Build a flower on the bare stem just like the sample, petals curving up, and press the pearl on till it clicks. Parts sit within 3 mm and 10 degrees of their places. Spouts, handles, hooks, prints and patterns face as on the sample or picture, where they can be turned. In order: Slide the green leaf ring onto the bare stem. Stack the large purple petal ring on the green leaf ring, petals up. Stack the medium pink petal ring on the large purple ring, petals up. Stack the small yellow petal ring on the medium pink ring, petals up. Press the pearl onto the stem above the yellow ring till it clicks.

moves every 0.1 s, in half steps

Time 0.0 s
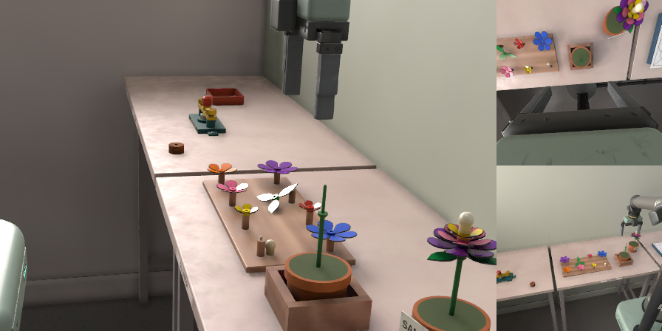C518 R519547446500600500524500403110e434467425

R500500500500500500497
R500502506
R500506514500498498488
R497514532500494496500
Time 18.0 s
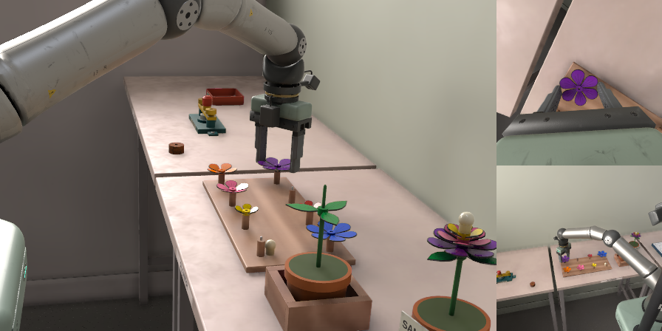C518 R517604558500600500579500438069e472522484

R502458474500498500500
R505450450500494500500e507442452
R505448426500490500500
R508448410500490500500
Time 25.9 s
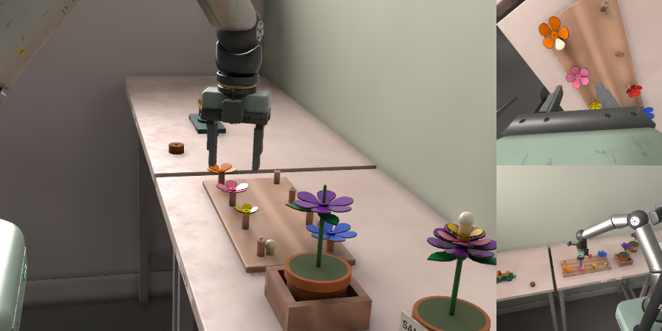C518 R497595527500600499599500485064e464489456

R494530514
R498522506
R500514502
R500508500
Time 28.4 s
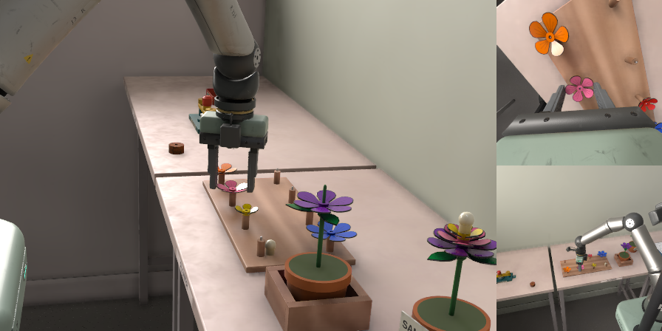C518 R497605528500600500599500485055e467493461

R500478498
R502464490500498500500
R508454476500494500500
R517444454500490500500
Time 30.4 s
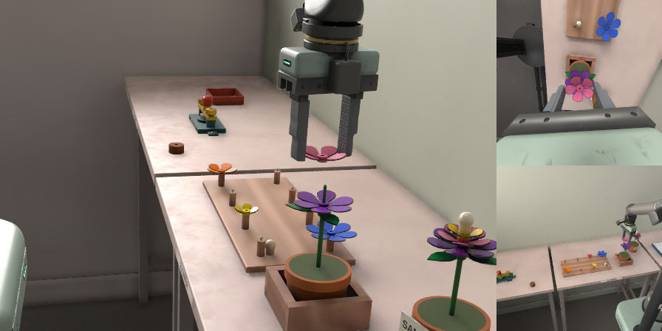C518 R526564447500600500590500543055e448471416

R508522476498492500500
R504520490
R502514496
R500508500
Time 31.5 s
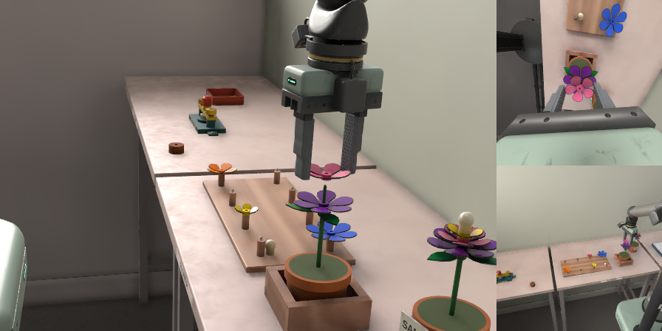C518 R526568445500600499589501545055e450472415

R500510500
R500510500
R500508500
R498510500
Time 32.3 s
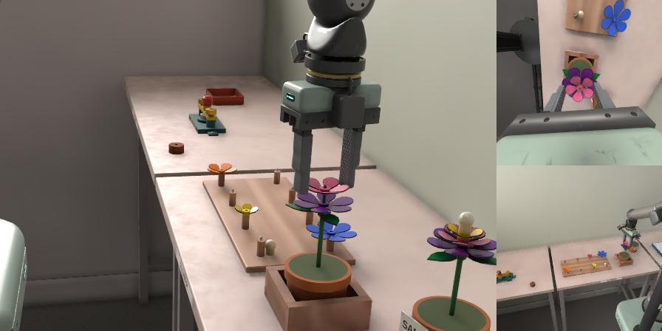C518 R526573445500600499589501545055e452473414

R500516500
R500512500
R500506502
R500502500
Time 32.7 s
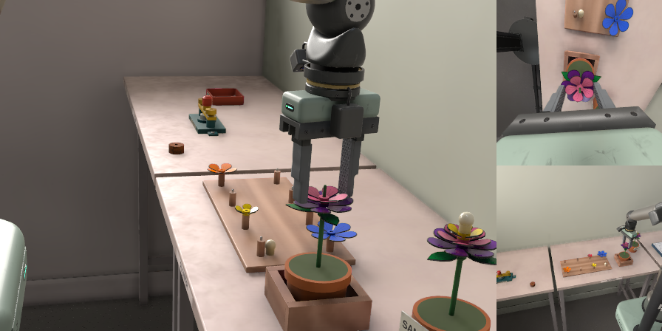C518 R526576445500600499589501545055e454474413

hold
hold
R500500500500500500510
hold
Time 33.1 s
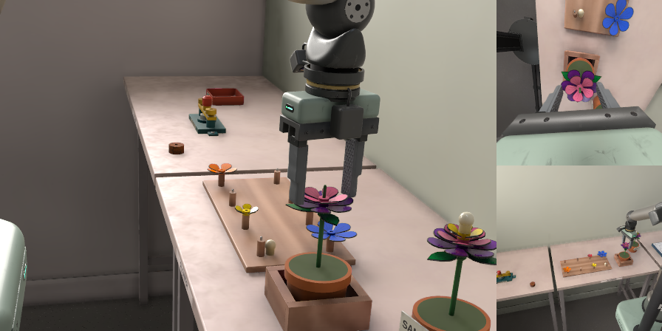C518 R526576445500600499589501545065e454474413

hold
hold
R500490500
R500480500
R498470504
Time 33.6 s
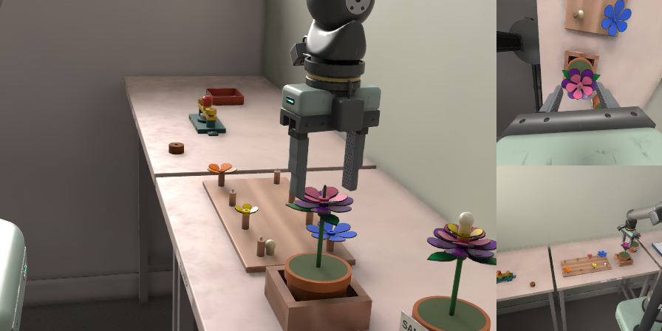C518 R526573445500600499589500545065e453473413

R496468510502504500496
R489476528500514500500
R481490548500522500496
R473506570500526500500
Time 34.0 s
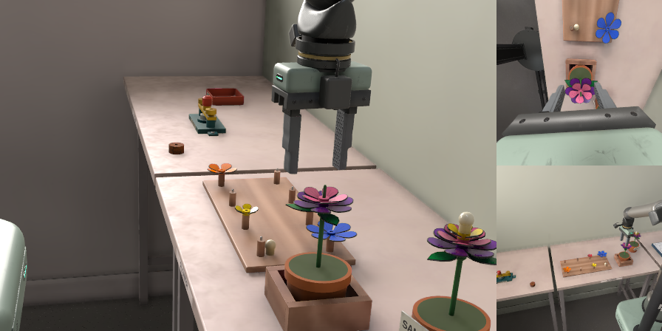C518 R523569453500600500594500534057e450472416

R466518581500528500496
R464530589500530500500
R464536589500530500497
R466538589500528500500
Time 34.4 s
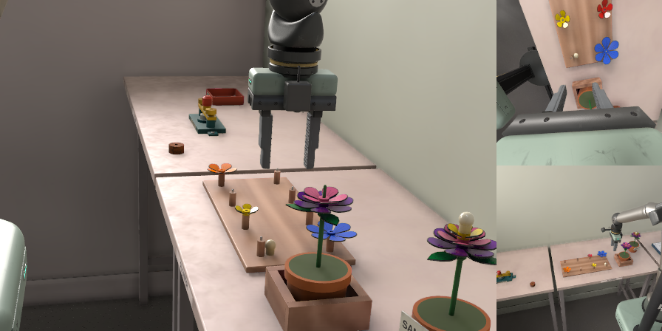C518 R516574470500600500599500515050e452473423

R466542587500528500497
R466548585500530500500
R466550583502530500500
R469550577502530500500
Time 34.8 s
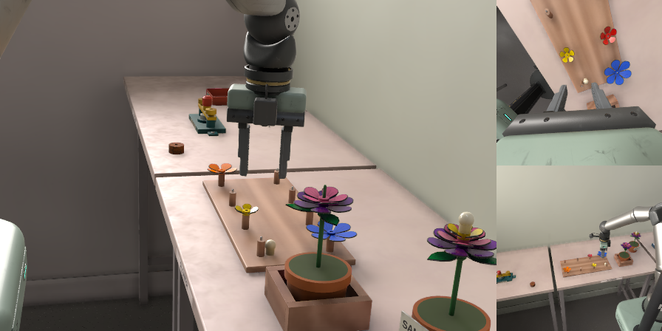C518 R509585489500600500600500492047e458477433

R473548568500530500500
R479546554500528500500
R483540542500526500500
R490532526500522500500
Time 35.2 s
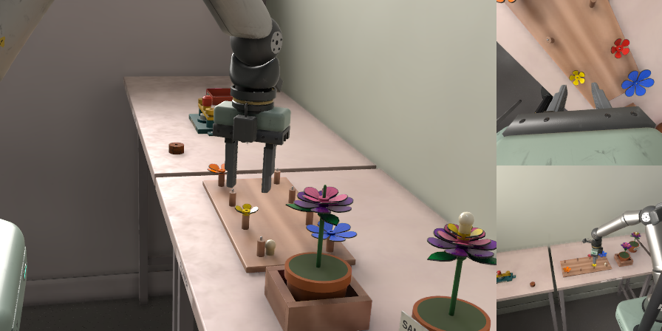C518 R504595502500600499596500471047e462482443

R496526514502514500500
R498520506502506500500
R498514502
R500506500
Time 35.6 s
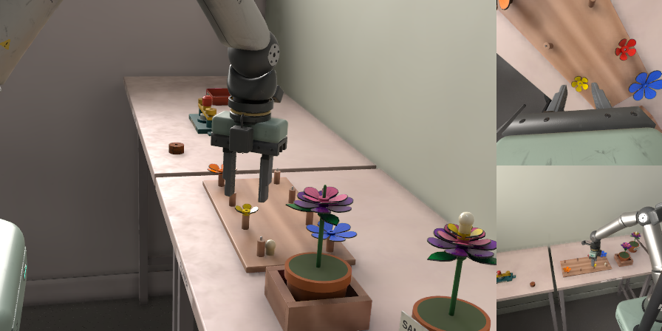C518 R503600504500600500593500464047e463483446

hold
hold
R500500500
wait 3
R500506500
R500514500
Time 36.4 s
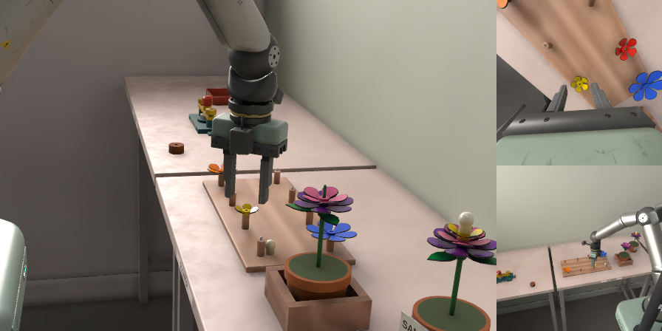C518 R503601504500600500593500465047e464484446

R500520500
R500522500500500500497
R500518500500500500496
R500512500
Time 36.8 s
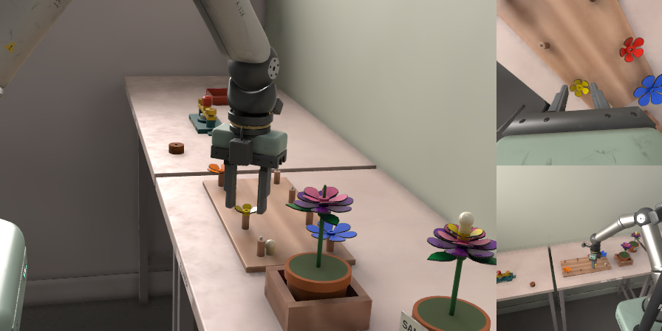C518 R503605504499600500593501464043e465486448

hold
hold
R500500500500500500497
hold
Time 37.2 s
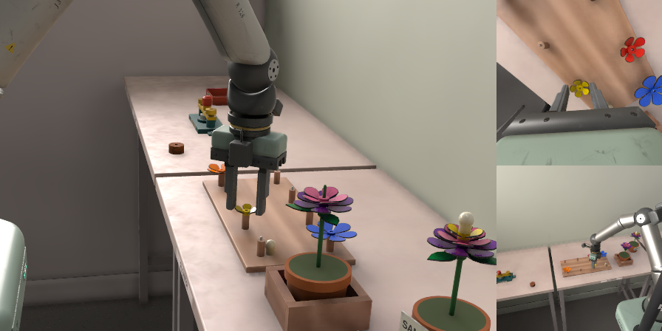C518 R503605504499600500593500465040e466486448

R500500500500500500497
hold
R500500500500500500497
hold
hold
R500500500500500500496
R500500500500500500508
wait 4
R500490500
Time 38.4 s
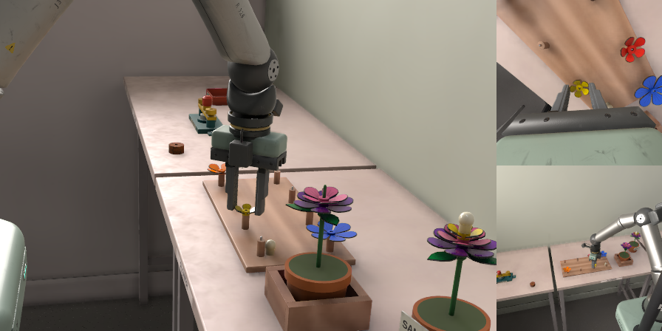C518 R503605503499600500593500465037e466486448

R500476498
R504460490
R510448476500498500500
R519438456500496500500
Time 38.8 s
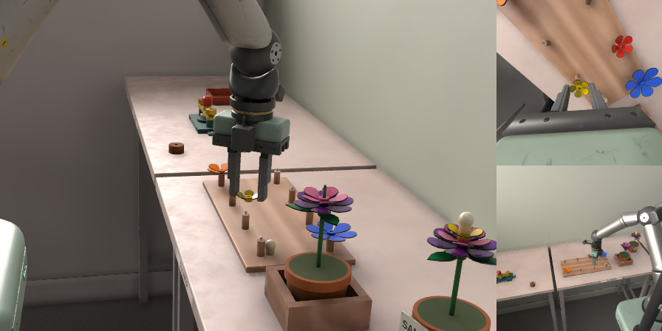C518 R504599502500600500594500465037e462482444

R525434436500494500500
R529434425500492500500
R532438419500492500500
R534442415500492502500
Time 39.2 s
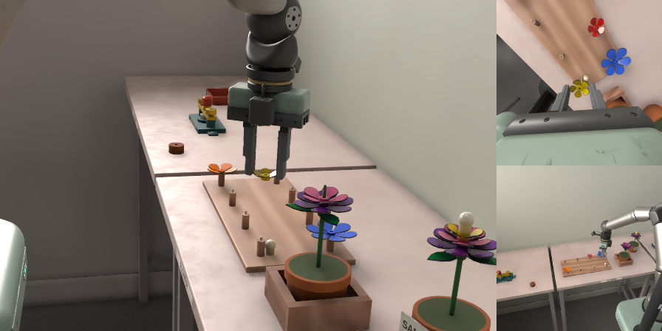C518 R510582485500600501595500470037e455475432

R536446413498494502500
R536450413498494500500
R536452413500492500500
R536456411500492500500
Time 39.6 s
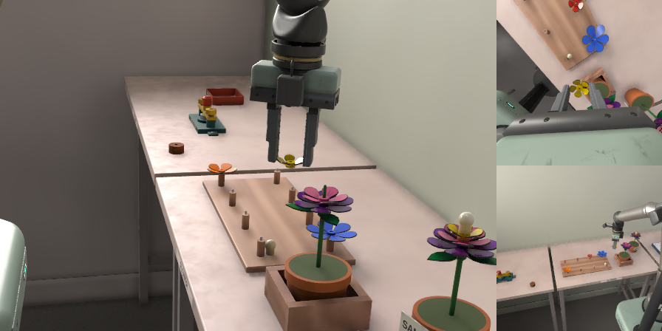C518 R518571466499600500597501476037e449471424

R536464413500494500500
R529474427500494500500
R525486438500494500500
R517500456498494500500
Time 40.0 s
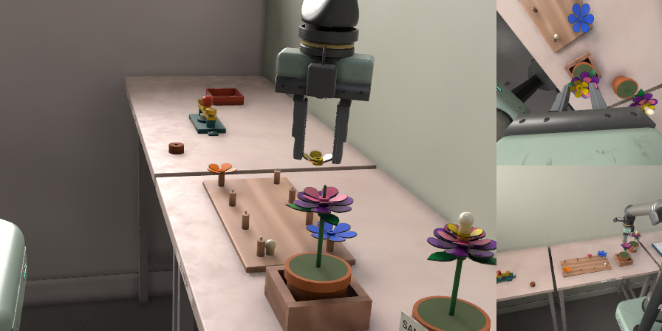C518 R525565449499600501598501481037e447471419

R511512472
R506514486500498500500
R502512494
R500508500
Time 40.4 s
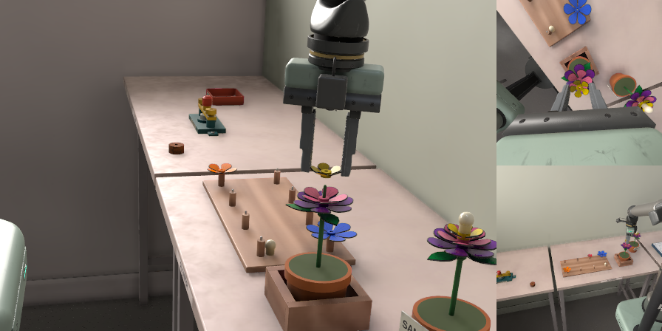C518 R526567445499600500598501483037e449471418

hold
hold
R500500500
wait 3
R500506500
R500510498
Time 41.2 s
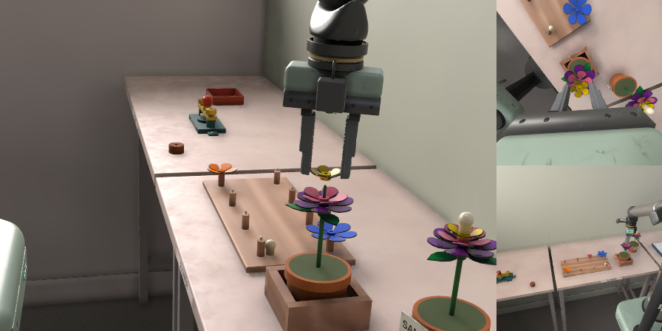C518 R526568445499600500598501483037e449472418

R500510498
R500508500
R500510500
R500512500
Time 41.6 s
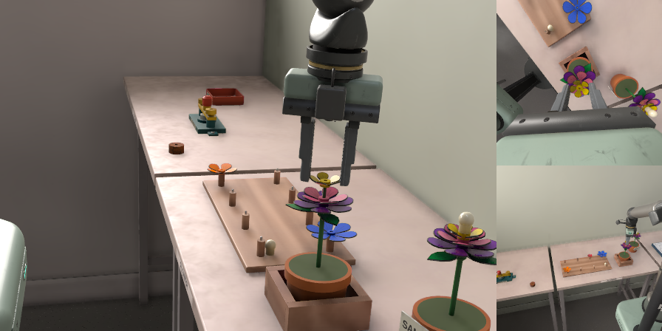C518 R526570445499600500598501483037e450472418

R500514500
R500514500
R500512500
R500508500
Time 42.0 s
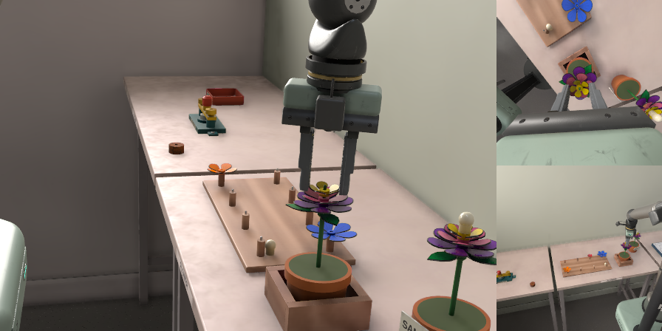C518 R526573445499600500598501483037e451472418

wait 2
R500500500
hold
R500500500498500500510
hold
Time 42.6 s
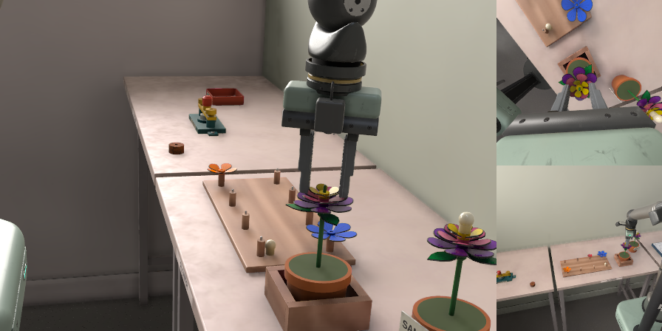C518 R526574445499600500598501482042e452473418

hold
hold
hold
hold
R500492500
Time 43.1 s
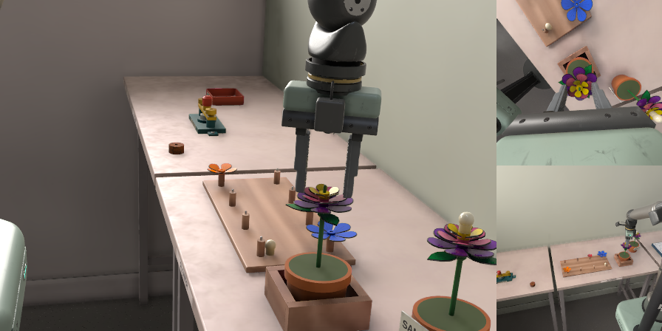C518 R526574445499600500598501482047e452473418

R500480502500500498497
R496470508500506498500
R492464520500514500496
R485472542500524500500
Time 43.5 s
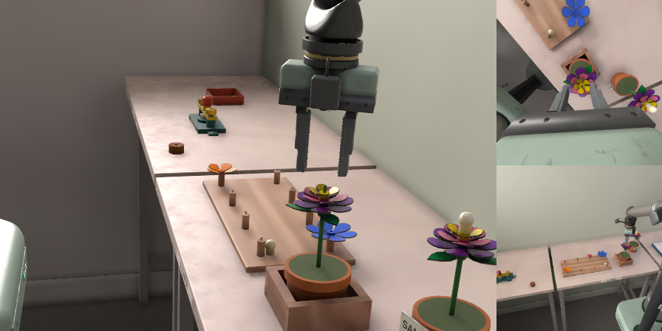C518 R525567448500600500597500475040e448471419

R477486562500532500495
R471510575500536500500
R468528583500536500495
R470546581500536500500e522512522
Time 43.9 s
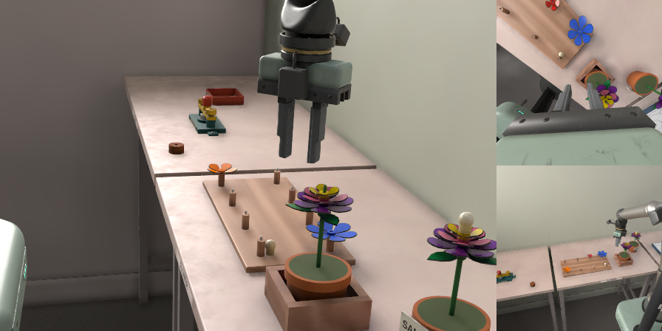C518 R519570465500600499587499450030e448471425

R473562574502536500497
R477574562502536500500
R479582554500536500500
R485584538500536500500
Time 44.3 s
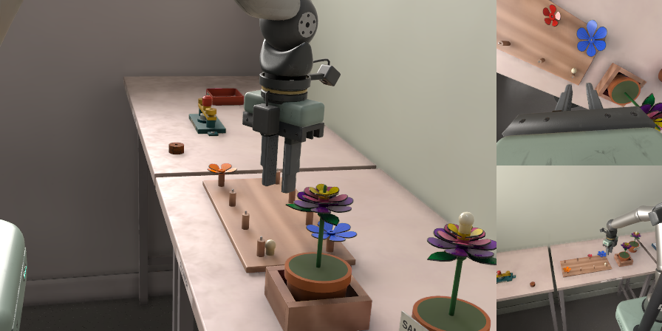C518 R514587478500600499570500428027e455475431

R492582526500536500500
R494570514500534500500
R496556506502530500500
R498540502502518500500
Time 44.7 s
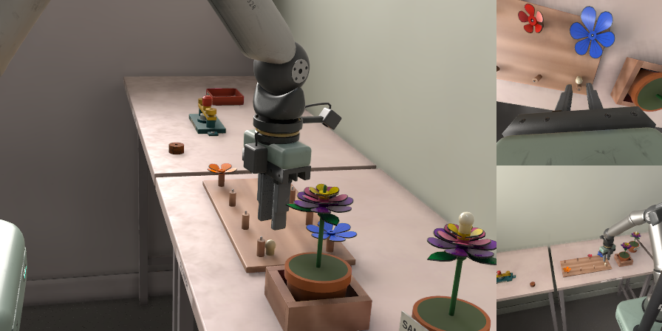C518 R512602481500600500550500414027e462481438

R500530502500508500500
R500520500
R500512498
R500506500
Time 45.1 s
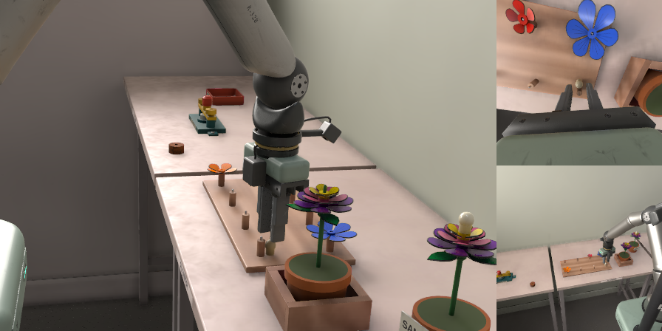C518 R513606481500600500549500413027e465483439

hold
hold
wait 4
R500506500
R500514500
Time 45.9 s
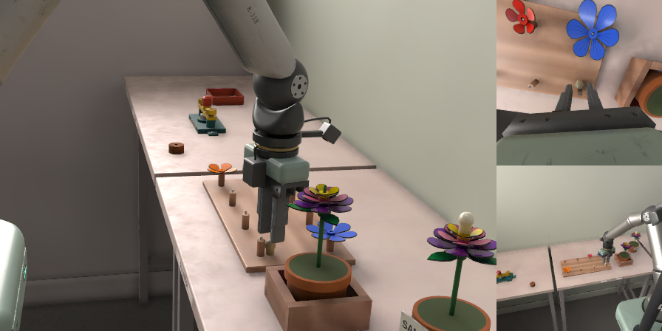C518 R513606481500600500549500413027e465483440

R500520500
R500520500500500500497
R500516500
R500512500
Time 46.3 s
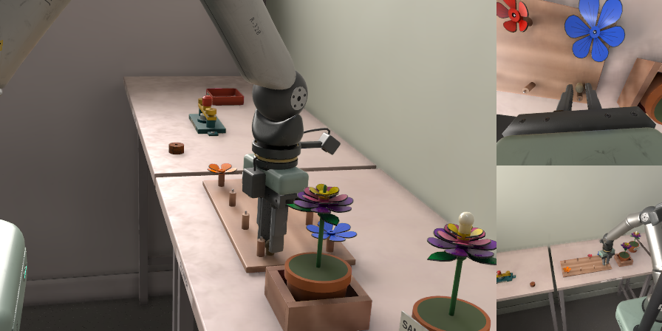C518 R513610481499600500549500413024e467485441

R500506500500500500497
hold
R500500500500500498497
hold
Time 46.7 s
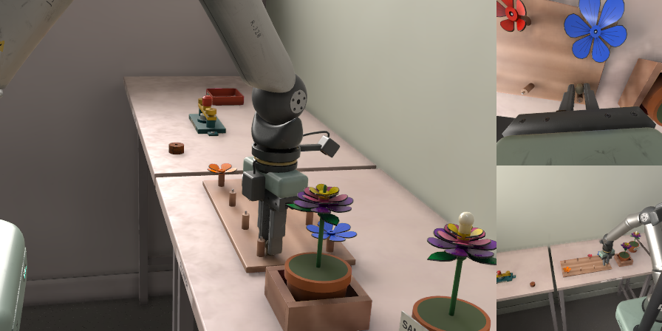C518 R512611481500600500549500413018e467485441

R500500498500500500497
hold
R500500500500500500497
hold
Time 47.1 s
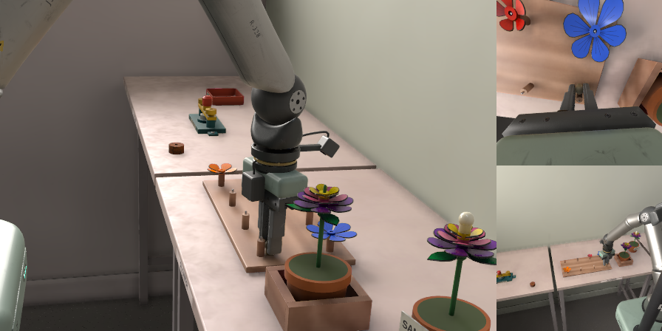C518 R512611481500600500549500413015e467485441

hold
hold
R500490500
R500476500
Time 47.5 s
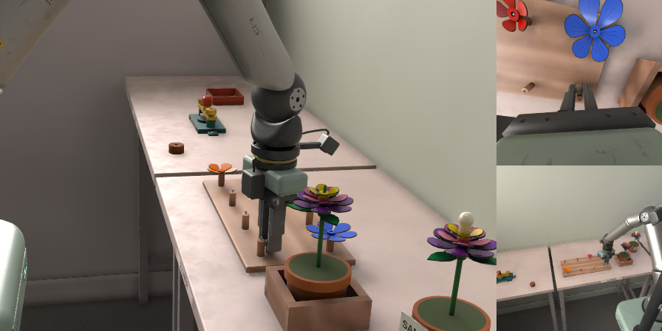C518 R512610481500600500549500413015e467485441

R502454500
R502434498
R504416488
R508406474
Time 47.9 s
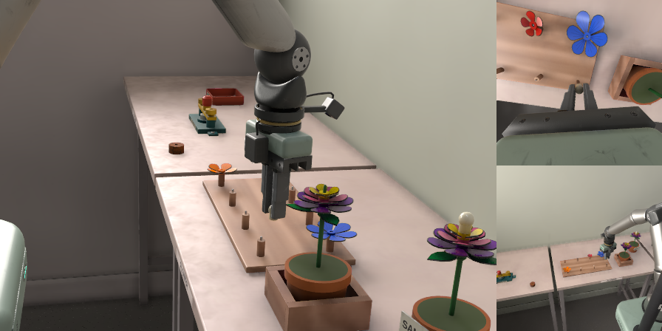C518 R513594479500600500549500413015e460479437

R517406456
R521410444
R525418434
R529428429
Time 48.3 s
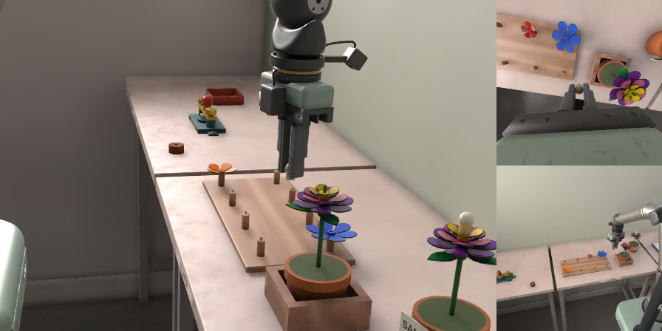C518 R518574466500600500549500413015e450472429

R531438423
R529446421
R525464428
R523482440
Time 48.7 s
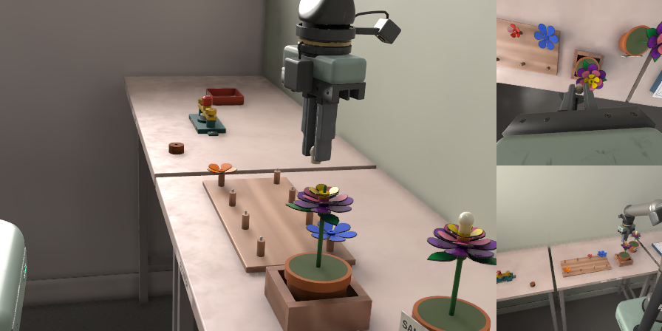C518 R524564450500600500549500413015e445470423

R517502458500500502500
R510514474
R506518486
R502514496
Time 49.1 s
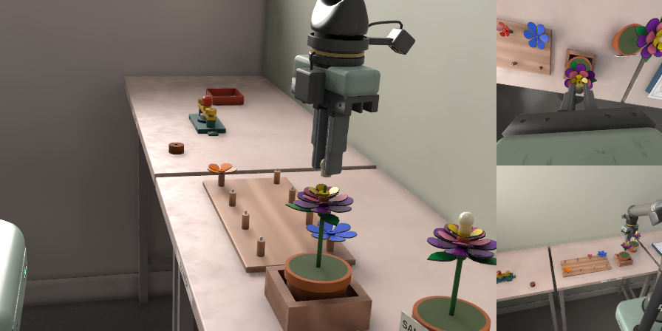C518 R526567445499600500549501413015e447471422

R500508500
hold
hold
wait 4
R500506500500500500493
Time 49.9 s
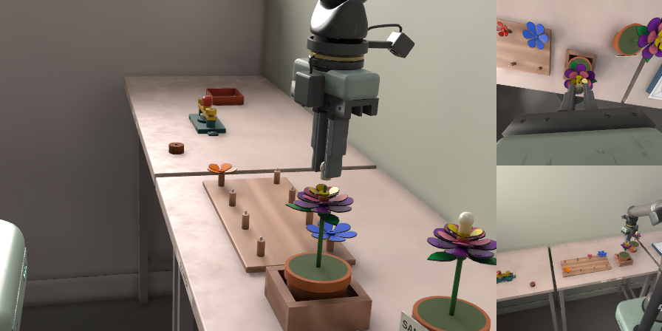C518 R526567445499600500549500413015e448471422

R500512500498500500493
R500512500498500500493
R500508502
R500508500
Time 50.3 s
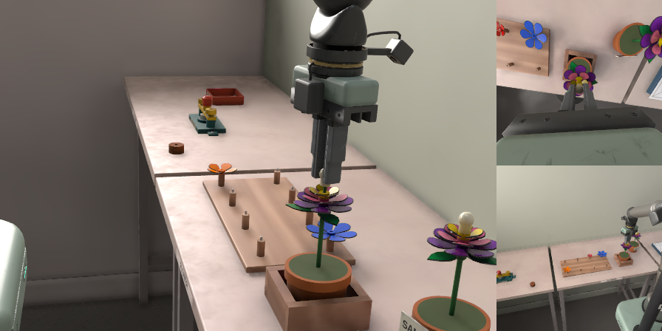C518 R526570445499600499549500413014e449472422

R500510500
R500510500
R500508500
hold
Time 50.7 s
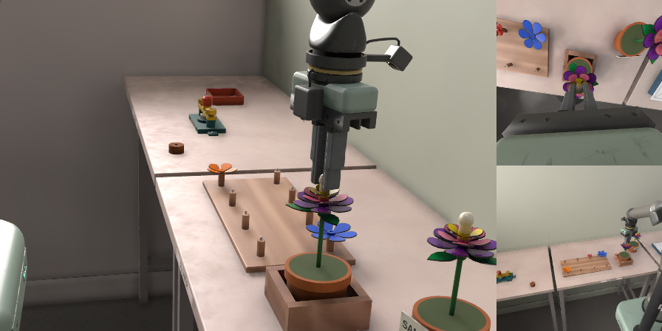C518 R526571445500600499549500413014e449472422

R500504500
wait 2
R500510500
R500514500
R500518500
R500522500
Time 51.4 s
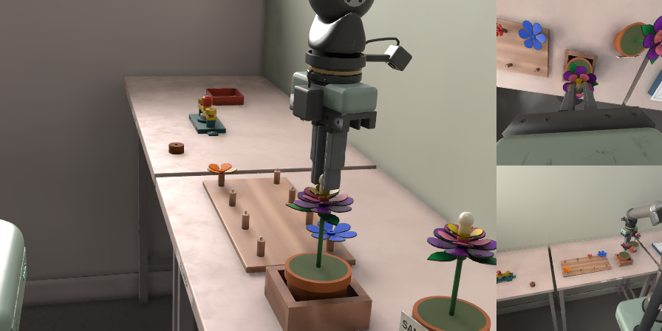C518 R527572445500600499549499413014e450472422

R500522500
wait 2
R500514500
R500506500
R500502500
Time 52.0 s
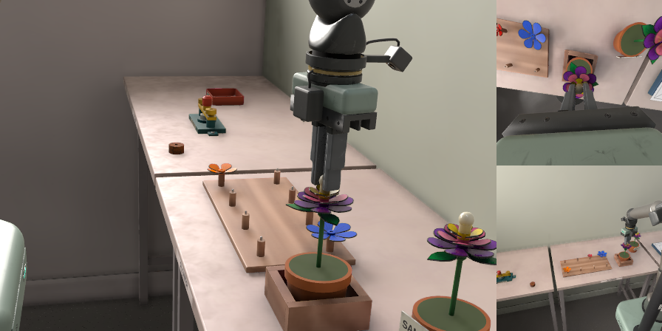C518 R527572445500600499549499413014e450472422

R500498500
R500496500
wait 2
R500496500
hold
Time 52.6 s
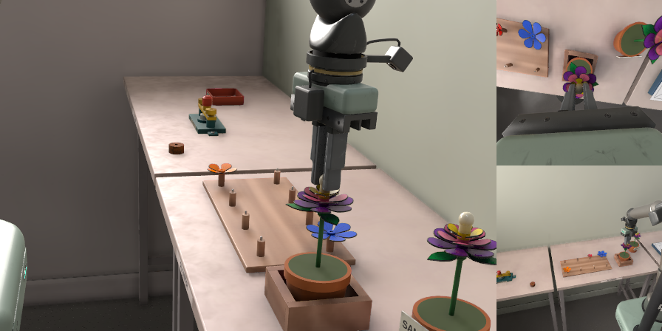C518 R527572445499600499549500413014e450472422

hold
R500500500
R500502500500500500520
hold
hold
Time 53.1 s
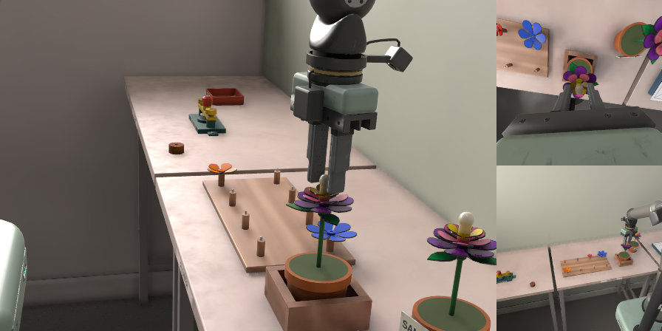C518 R527572445500600499549500413034e450472422

hold
R500498500500500500519
R500488500
R500472500500500500538
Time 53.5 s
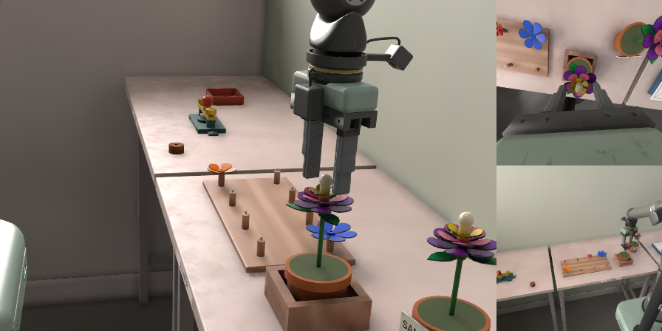C518 R527571445499600499549500413053e449472422

R500456500
R498446500500500500527
R500442500
R500446500
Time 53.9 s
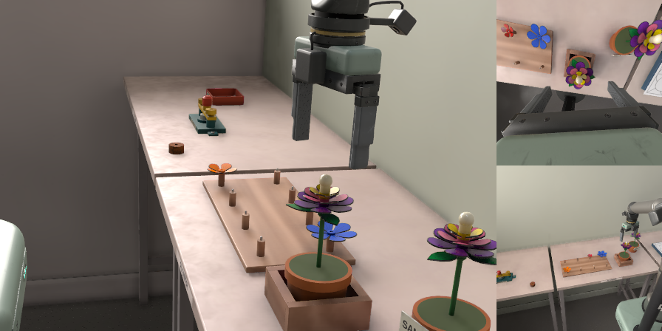C518 R526561445500600499549499413110e445470422

R500462500
R500478500
R500490500
R500496500
